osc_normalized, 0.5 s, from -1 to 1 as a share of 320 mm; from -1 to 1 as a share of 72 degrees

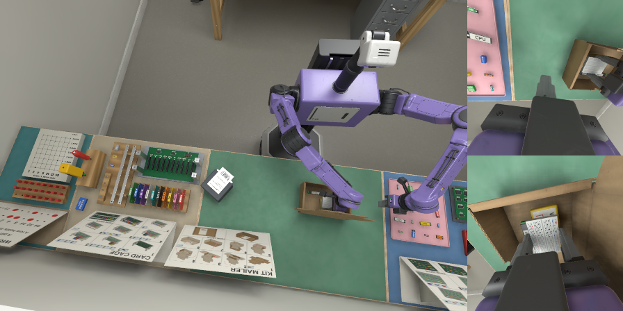R 517 41 48, -1 0 -100, 99 -10 -1, 54. L 520 231 139, -2 -17 -98, -10 -98 17, 0. Base. Camera 660 -410 1243, -29 -3 -96, -6 100 -2

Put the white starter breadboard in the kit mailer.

[0.000, -0.001, -0.025, 0.000, 0.000, 0.000, -0.05, 0.000, 0.000, 0.000, 0.000, 0.000, 0.000, 1.00, 0.000, 0.000, 0.000]
